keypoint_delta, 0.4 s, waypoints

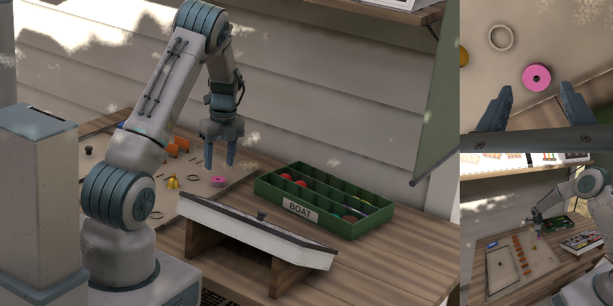R 32 828 1775, 0 100 0, 86 0 51, 54. Base. Camera 895, 3 41 91, 100 -7 0

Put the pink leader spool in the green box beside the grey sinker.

R500549500501499499501499499 B500500500
